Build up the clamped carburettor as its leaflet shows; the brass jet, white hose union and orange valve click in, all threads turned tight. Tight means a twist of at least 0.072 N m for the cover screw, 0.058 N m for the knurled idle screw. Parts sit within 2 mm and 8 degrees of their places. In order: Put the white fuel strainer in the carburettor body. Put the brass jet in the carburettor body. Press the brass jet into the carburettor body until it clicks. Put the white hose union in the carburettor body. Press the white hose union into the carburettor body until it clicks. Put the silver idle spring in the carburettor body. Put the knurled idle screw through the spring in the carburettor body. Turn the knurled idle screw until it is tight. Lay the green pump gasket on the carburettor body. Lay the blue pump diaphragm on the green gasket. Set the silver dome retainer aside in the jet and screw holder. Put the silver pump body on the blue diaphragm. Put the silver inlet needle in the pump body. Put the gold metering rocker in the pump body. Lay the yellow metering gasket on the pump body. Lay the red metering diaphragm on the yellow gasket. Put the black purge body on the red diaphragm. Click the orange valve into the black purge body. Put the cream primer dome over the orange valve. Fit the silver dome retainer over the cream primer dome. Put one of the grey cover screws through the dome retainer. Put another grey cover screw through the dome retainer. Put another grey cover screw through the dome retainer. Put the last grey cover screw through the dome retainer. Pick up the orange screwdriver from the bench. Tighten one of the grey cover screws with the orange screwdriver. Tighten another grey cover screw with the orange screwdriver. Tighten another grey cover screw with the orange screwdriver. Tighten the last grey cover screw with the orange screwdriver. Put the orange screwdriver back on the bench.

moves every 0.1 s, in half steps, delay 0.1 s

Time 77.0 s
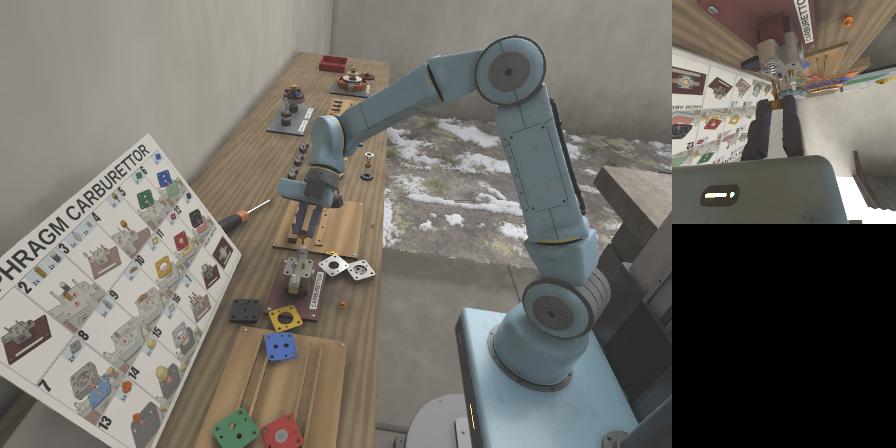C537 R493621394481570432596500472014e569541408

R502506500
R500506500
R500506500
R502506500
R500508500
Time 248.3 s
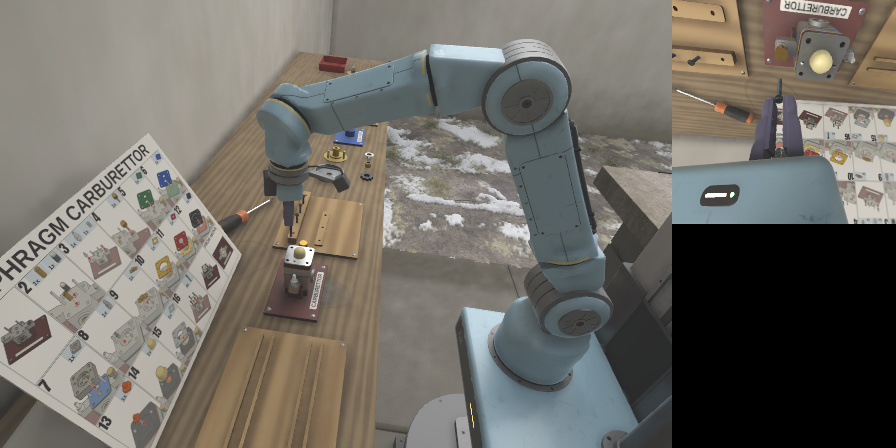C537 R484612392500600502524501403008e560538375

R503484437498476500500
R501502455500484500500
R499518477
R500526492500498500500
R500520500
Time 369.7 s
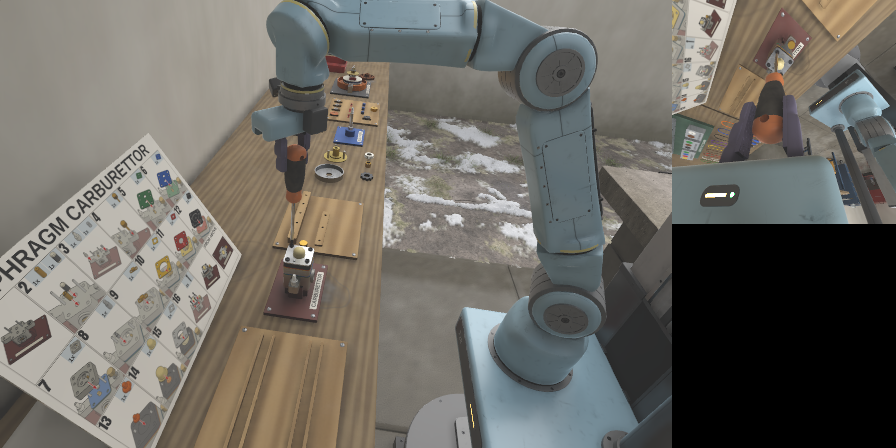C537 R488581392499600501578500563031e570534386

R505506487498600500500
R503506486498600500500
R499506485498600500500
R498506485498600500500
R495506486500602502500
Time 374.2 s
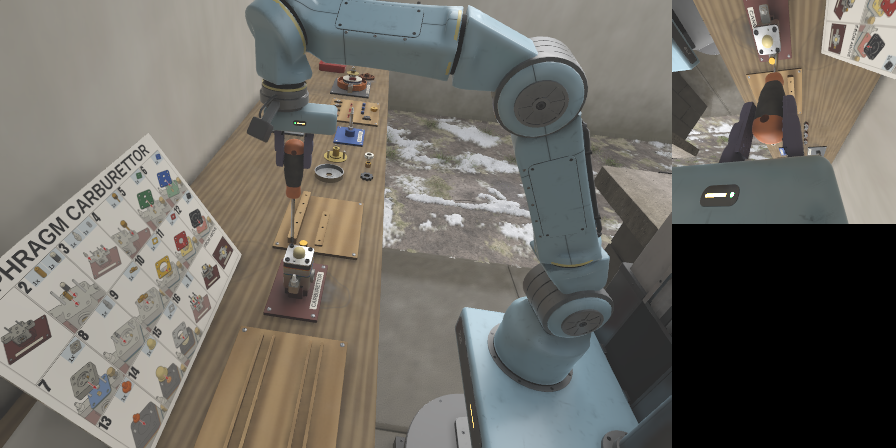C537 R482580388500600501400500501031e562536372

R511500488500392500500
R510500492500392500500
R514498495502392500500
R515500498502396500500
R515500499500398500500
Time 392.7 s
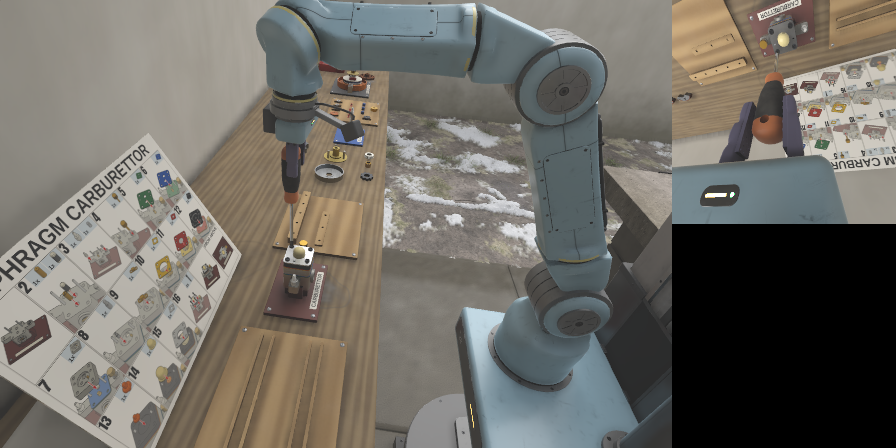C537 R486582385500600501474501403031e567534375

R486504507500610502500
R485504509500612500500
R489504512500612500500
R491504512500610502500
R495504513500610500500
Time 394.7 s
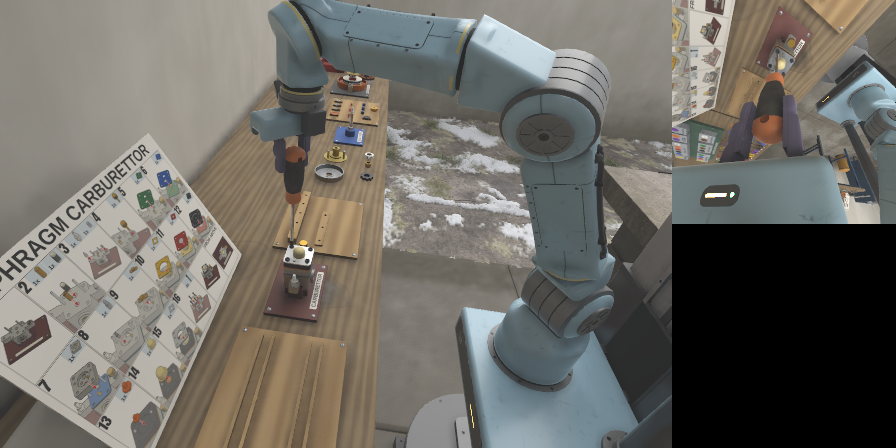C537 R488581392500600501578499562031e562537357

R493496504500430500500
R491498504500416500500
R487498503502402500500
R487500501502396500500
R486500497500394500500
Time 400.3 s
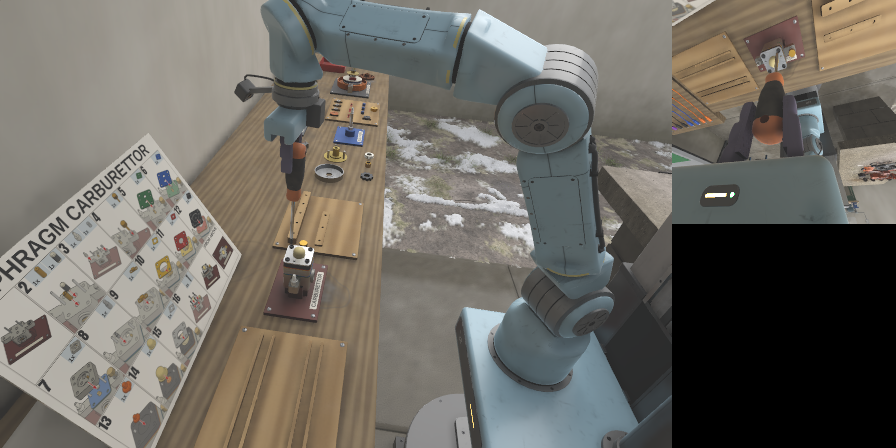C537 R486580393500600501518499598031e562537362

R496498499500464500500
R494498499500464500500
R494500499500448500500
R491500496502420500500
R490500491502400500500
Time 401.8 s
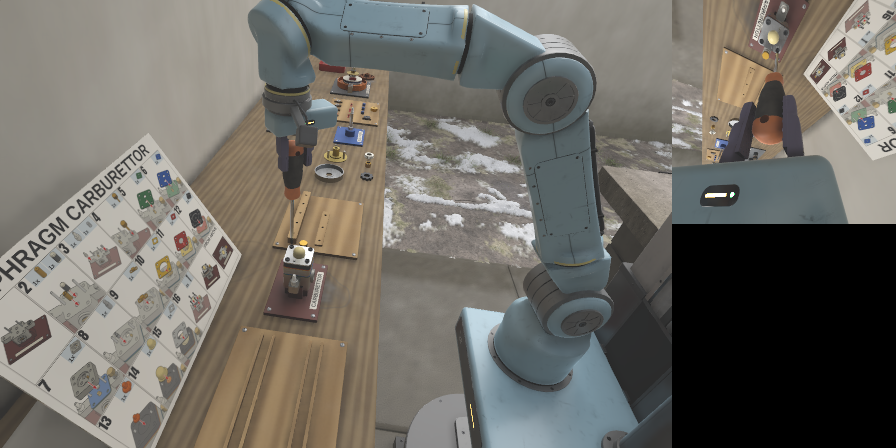C537 R484580386500600501424500435031e564535372

R514502495500408500500
R506510500500450500500
R502514500
R500510498
hold
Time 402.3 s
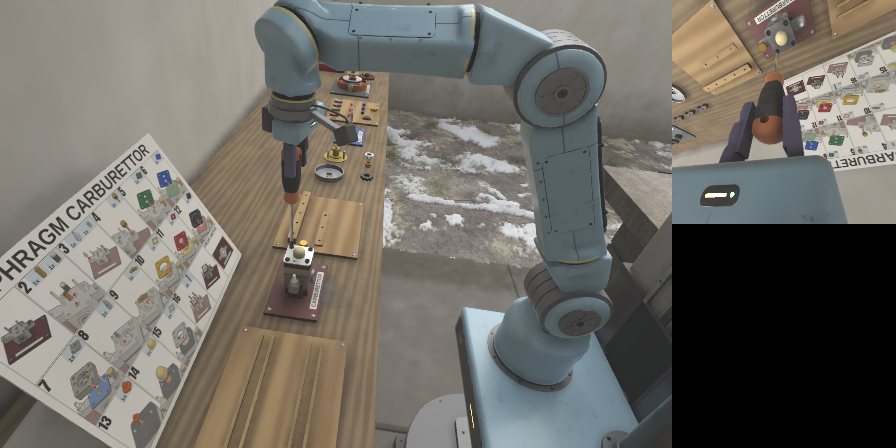C537 R486582385499600501467501406031e567534374

hold
R496502501500520500500
R493502502500542500500
R491502502500550500500
R493502502500548500500
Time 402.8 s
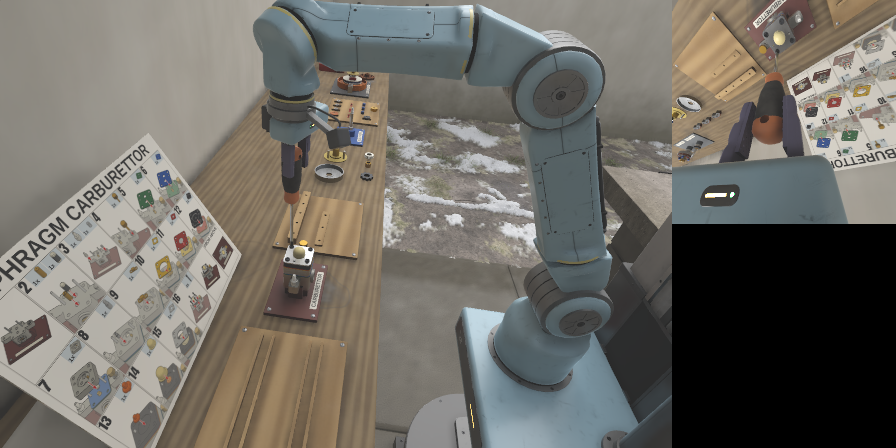C537 R485582385500600501450501413031e566534373

R495502503500538500500
R500500500500496500500
R502500499500484500500
hold
R500500500
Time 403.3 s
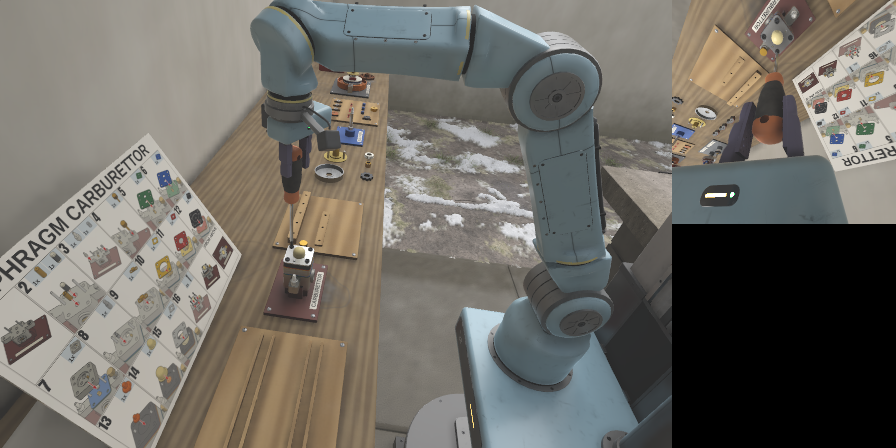C537 R484582385500600502440501420031e566535373

hold
hold
R500500502500510500500
R498502501500522500500
R498502501500518500500
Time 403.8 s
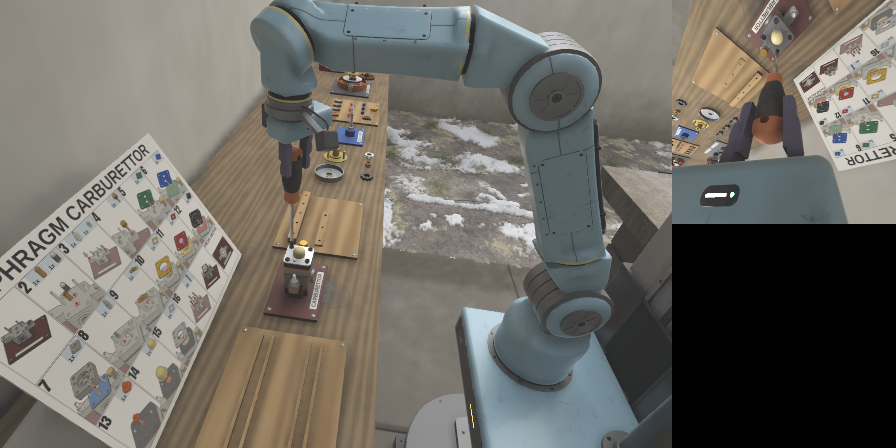C537 R484582386500600501436501423031e565535373

hold
hold
R500492500498494500500
R502482499500484500500
R506480493500480500500
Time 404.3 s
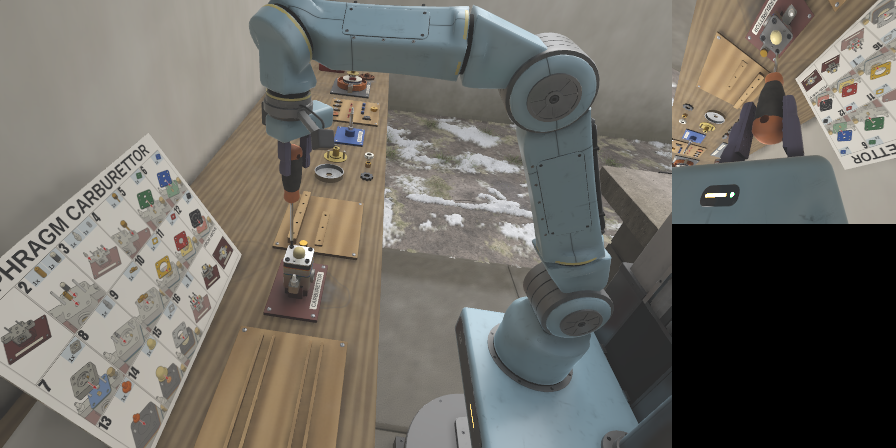C537 R484581386500600501435501424031e565535373

R511484490500476500500
R515488489500446500500
R519490488500412500500
R524490485500396500500
R529490482500394500500
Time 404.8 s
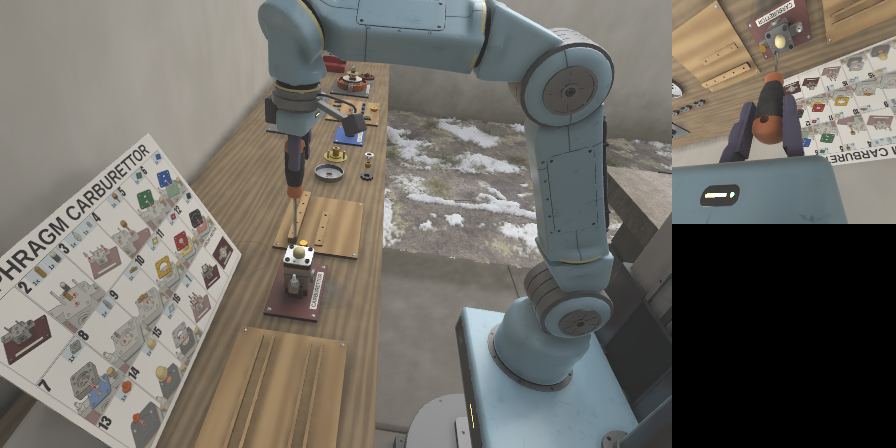C537 R488578383500600501482501402031e568533373

R531490483502394500500
R531490485502392500500
R525494490500394498500
R519498497500398498500
R514502501500400500500
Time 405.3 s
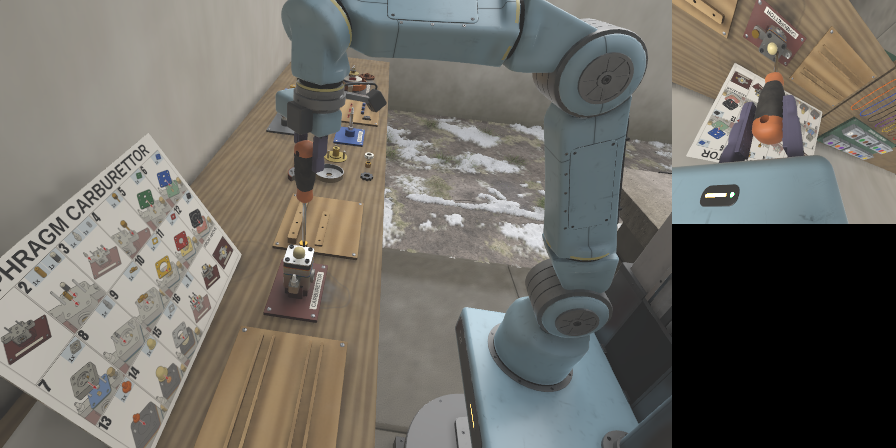C537 R495575379500600501573501432031e577530374

R512502503500398500500
R507504506500398500500
R500510508500396500500
R497510512500398500500
R493512511500396500500
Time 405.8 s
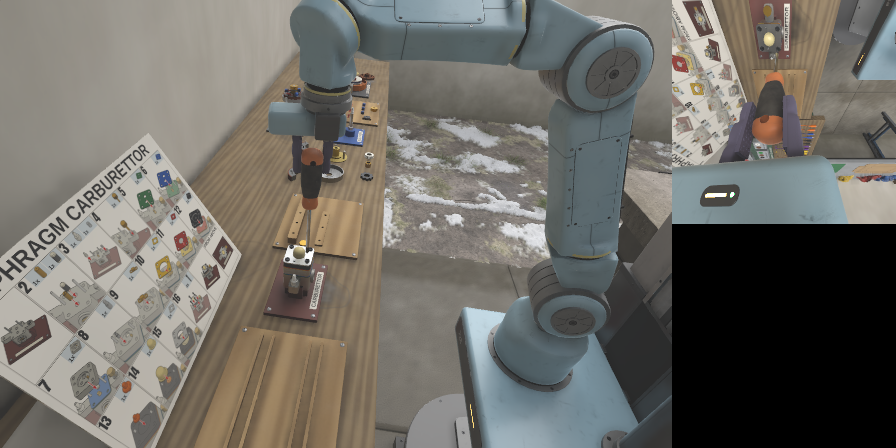C537 R497577381500600501598500520031e579529376

R491512510500400500500
R494508507500436500500
R498502501500478500500
hold
hold
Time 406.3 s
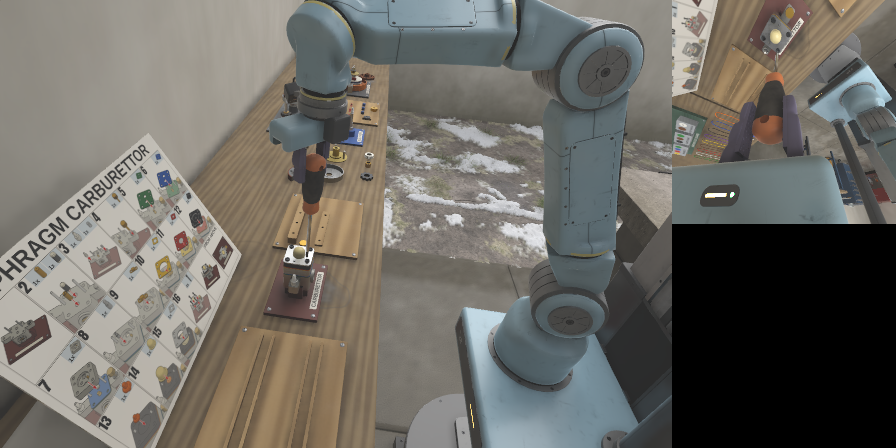C537 R496579382499600501571500570031e578530379

R500504502500500500500
R501508504
R501512504499500498500
R500512502
R498508500500500500500
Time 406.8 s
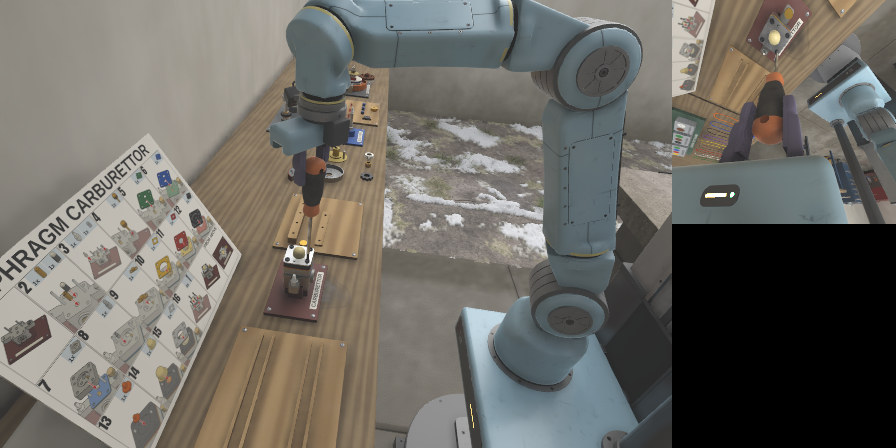C537 R496581383500600501571499570031e578530379

R498508500
hold
hold
R503508497500542500500
R508508494500582500500
R509508490500600500500
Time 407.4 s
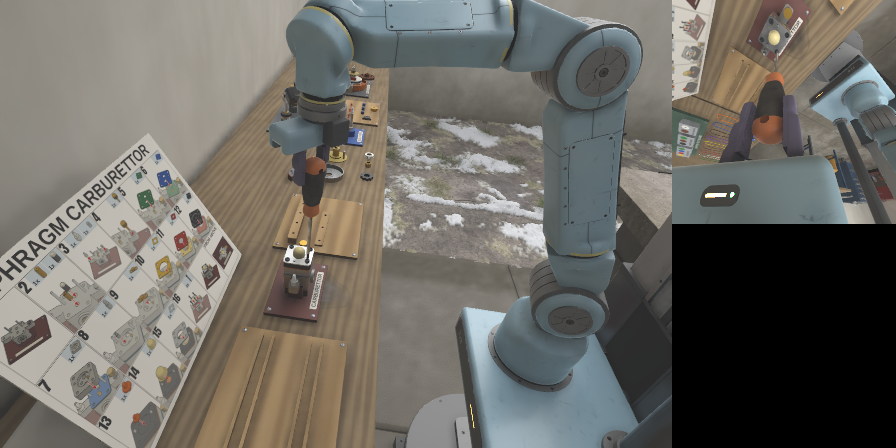C537 R496581383500600501578500562031e578530379

R509506490502602500500
R505506487502600499500
R501506486500600498500
R499506487500598498500
R497506487500596498500
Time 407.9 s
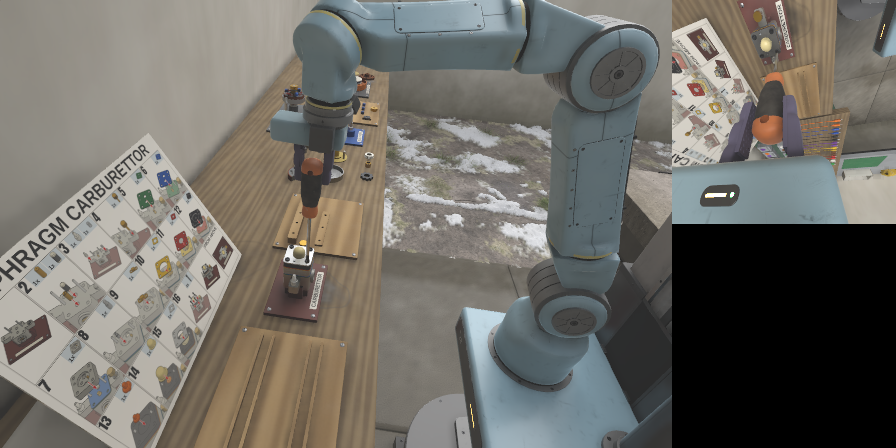C537 R498581379499600500597501474031e580529376

R495506486500598498500
R493506488500600498500
R492506490499600498500
R490506491498602500500
R487506493499602498500
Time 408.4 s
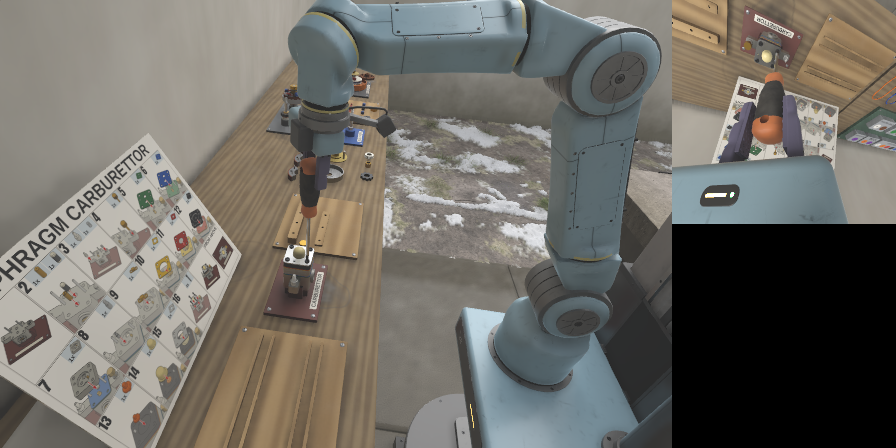C537 R496581376499600501539501408031e579529373

R485506494499602498500
R484506498498602500500
R485504501498602500500
R485504502498604500500
R486504507498608500500
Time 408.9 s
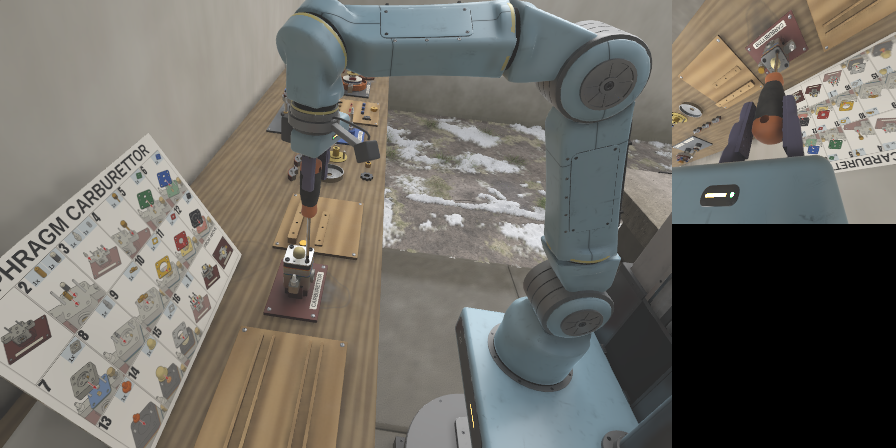C537 R493581375499600501448500414031e575530371

R487504509498610501500
R489504512498610501500
R491504512498608500500
R493504513500610500500
R497504514500610502500
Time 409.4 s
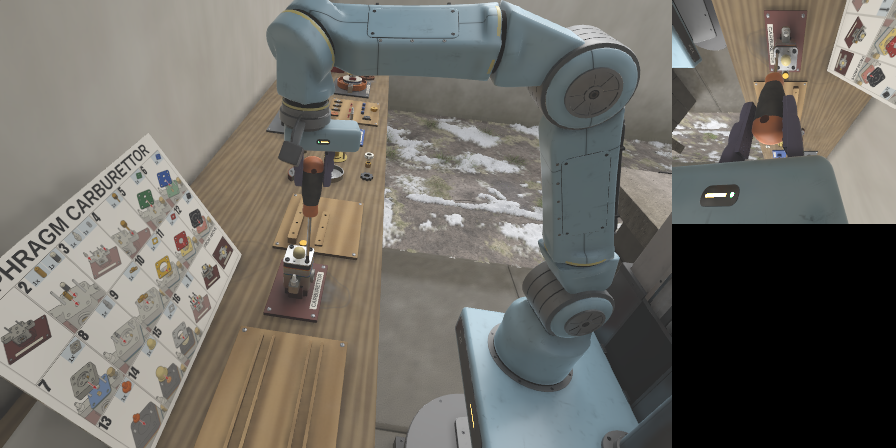C537 R490581378500600501400500498031e572532369

R501504515500610502500
R502504515500610502500
R507504514500608502500
R509504513500606502500
R510504509500606500500
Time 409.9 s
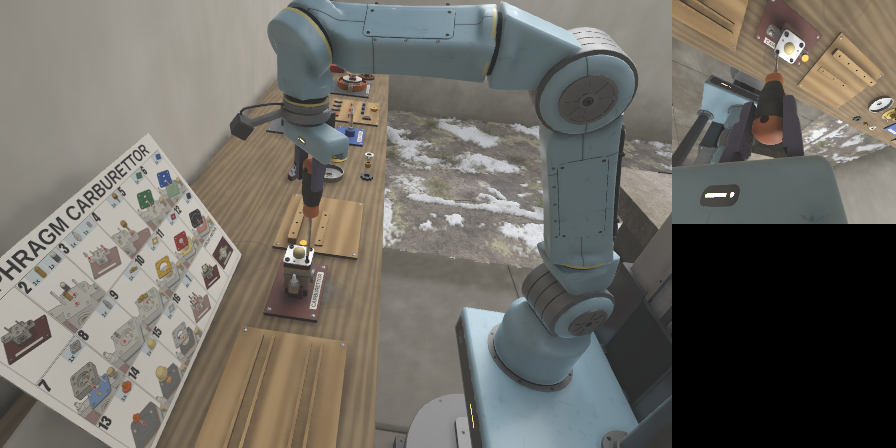C537 R491581382500600501446499584031e571532366

R511504505502604500500
R514504503502604500500
R512504503500580500500
R506504501500550500500
R504504499502532500500
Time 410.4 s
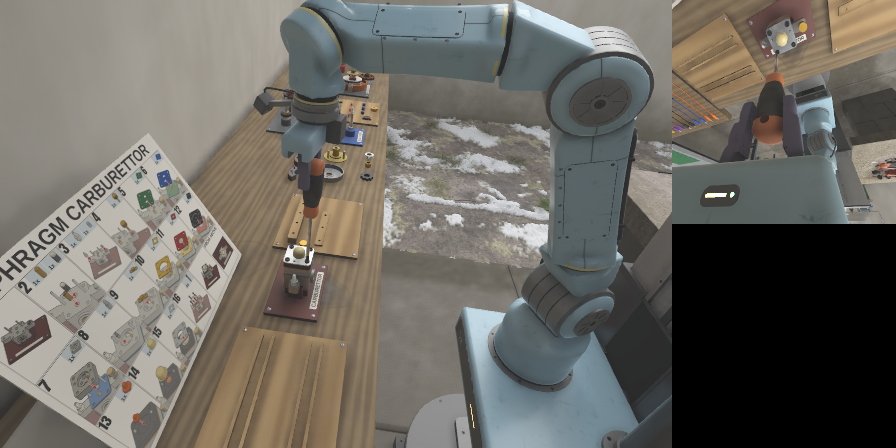C537 R494581383500600500533500595031e574531364

R502504499502526500500
R502504499500526500500
R502504499500528500500
R502504499502528500500e499502485
R502504499500526500500e494504474
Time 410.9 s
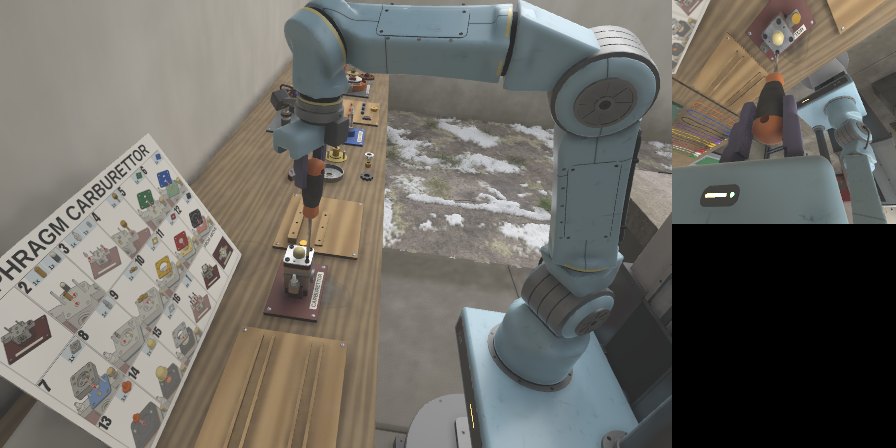C537 R495581383500600500557500582031e575531363

R502504499500526498500e489508460
R500496498502514500500e490508467
R498488500502496500500
R493488502502456500500
R489494503500416500500
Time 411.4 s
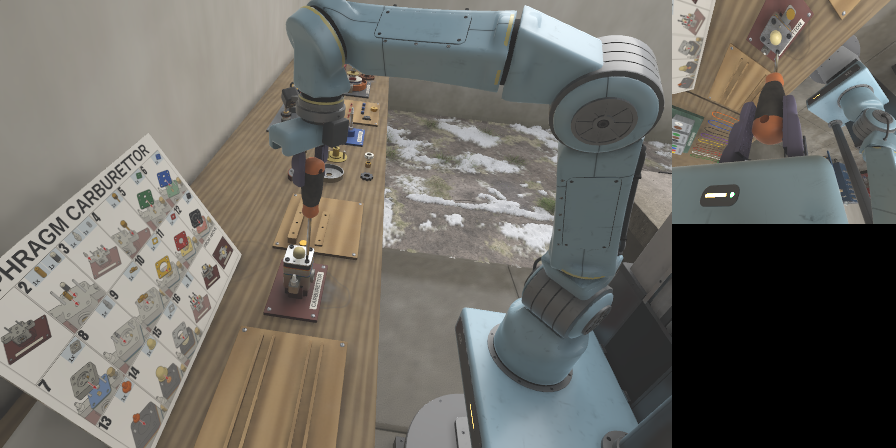C537 R495580383500600501568499573031e573532356

R485498501500396500500
R486498499500396500500
R487500495500396500500
R485500492500394500500
R488498491500390500500
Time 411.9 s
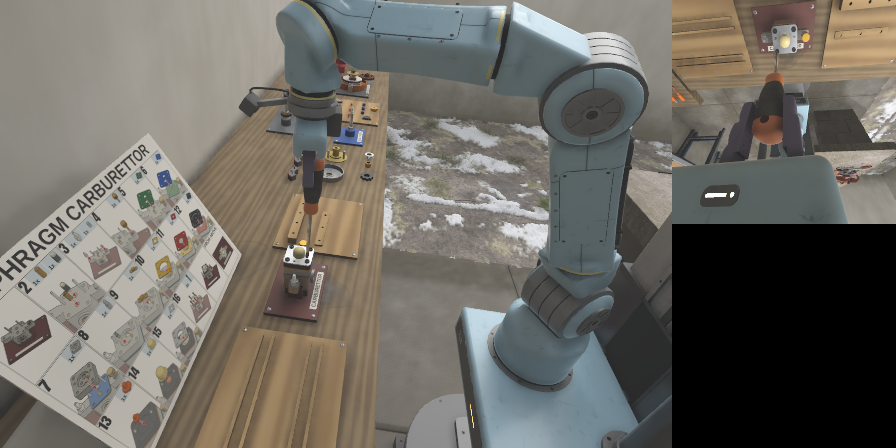C537 R492580383500600501486499599031e571533361

R491500487500390500500
R493500486500390500500
R496500484502388500500
R500500484502390500500
R504500484500390500500
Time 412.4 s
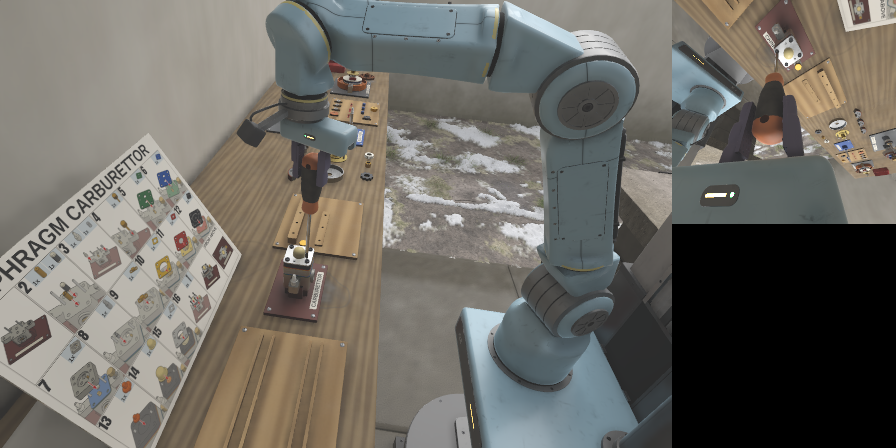C537 R490580380499600501408499539031e571533364

R505500487500390500500
R507500487500390500500
R511498488502392500500
R515500491502394500500
R514500493500394498500
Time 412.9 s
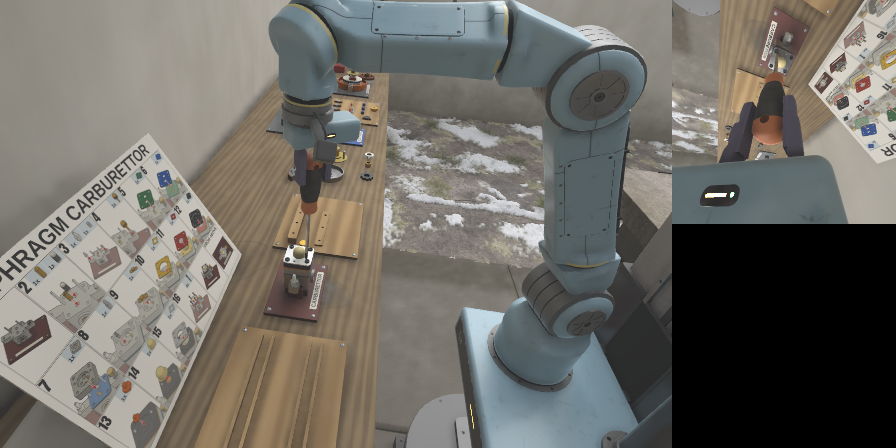C537 R491580376499600501419499441031e573531367

R515500498500396498500
R514500501500398500500
R516498502500398502500
R513498505502396500500
R513500507502398500500
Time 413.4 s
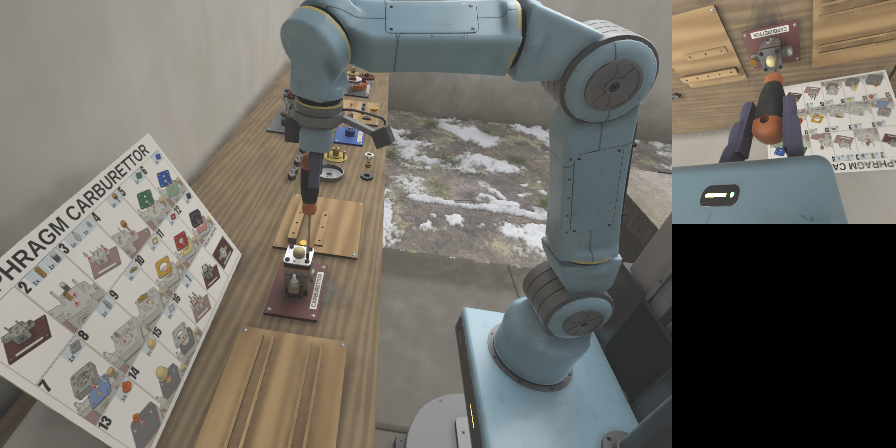C537 R495580375500600500504500400031e577530370

R510500511500400500500
R507500512500402500500
R505500512500404500500
R503500513500404500500
R501498515500402500500
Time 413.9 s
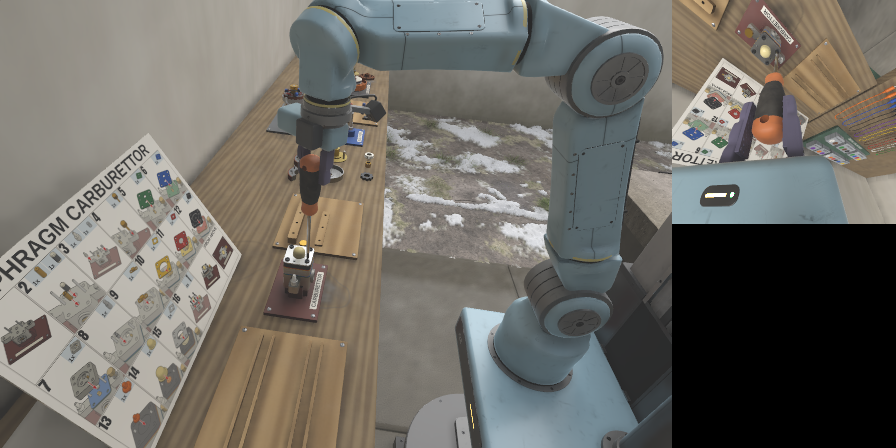C537 R498580378500600500583500444031e580529373

R499498514500404500500
R497500514500402502500
R493500511500404502500
R491500510502406500500
R492502508502420500500
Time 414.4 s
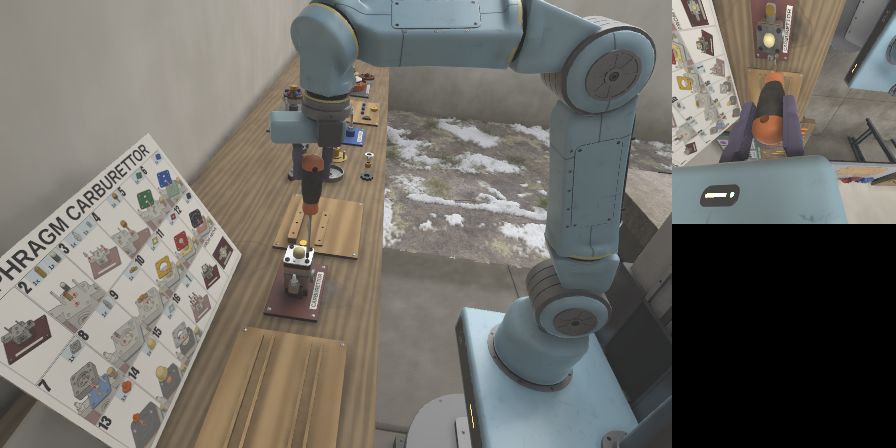C537 R497580382500600500595500531031e579529376

R497510505500456500500
R500514500
R500510500
hold
hold
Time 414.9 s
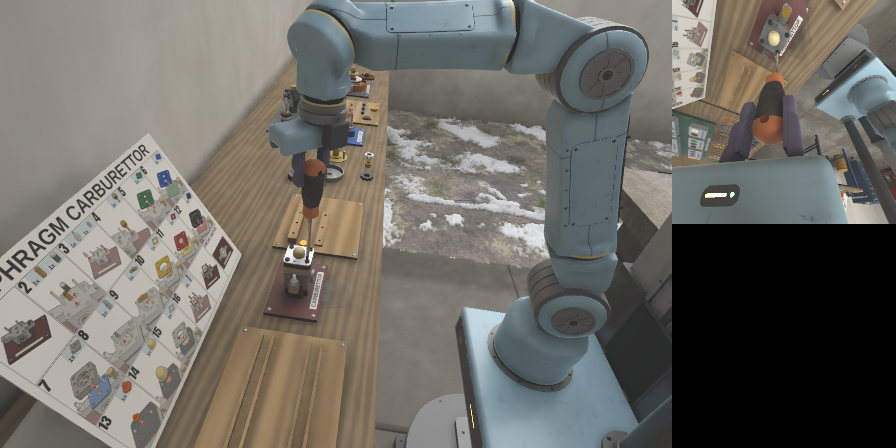C537 R496582383499600501578500563031e578530377

R503504497500542498500
R508504492500582498500
R509504488500598500500
R507504487500600500500
R503504486500598498500
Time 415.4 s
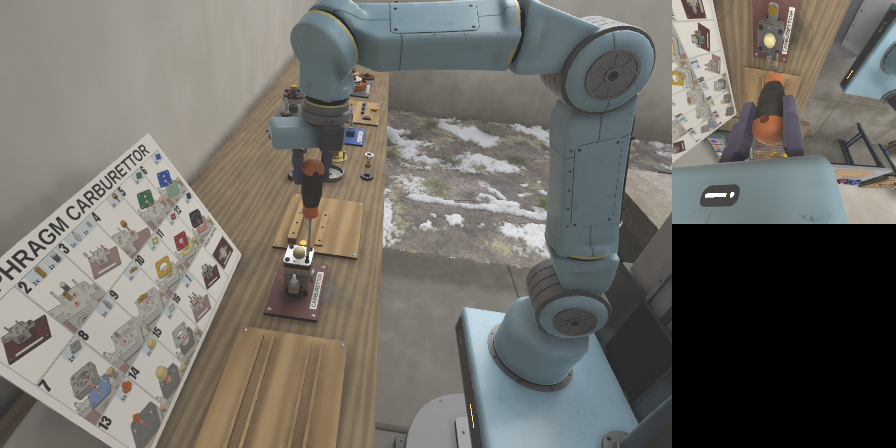C537 R497582381499600500598501520031e580529375

R501504486500596498500
R499504485500598500500
R497504487498598500500
R493504488498600500500
R491504487498600500500
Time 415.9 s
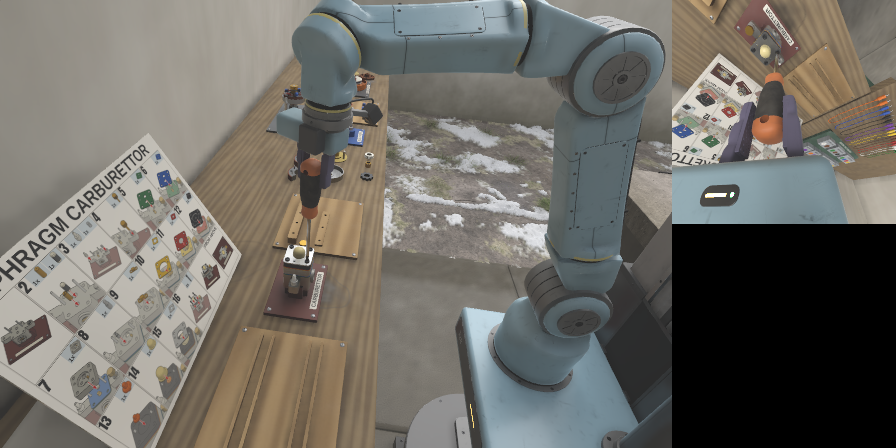C537 R498582378499600500577501436031e580529373

R490504489500600500500
R488504491498602500500
R485504494498604500500
R484504496498604500500
R484504498498606500500
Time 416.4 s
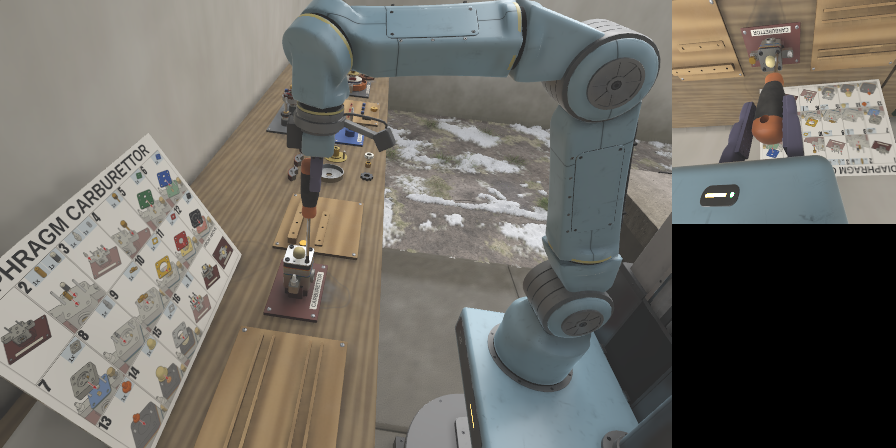C537 R495582375499600501494501400031e577530370

R485504502498606500500
R484504504500606500500
R486504507500608502500
R487504509500610502500
R490504514498612501500
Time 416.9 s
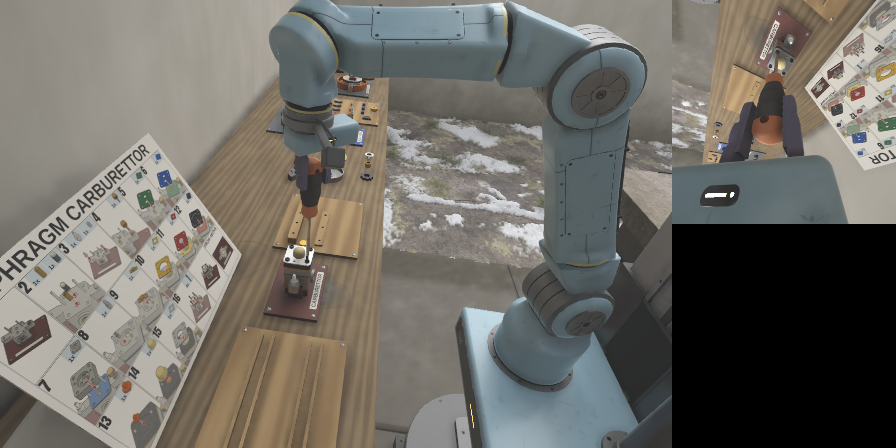C537 R491582376500600501414500449031e573531368

R492504515498612501500
R496504516500610500500
R499504514500610500500
R502504515500610502500e499502481
R505504514500610502500e500500482
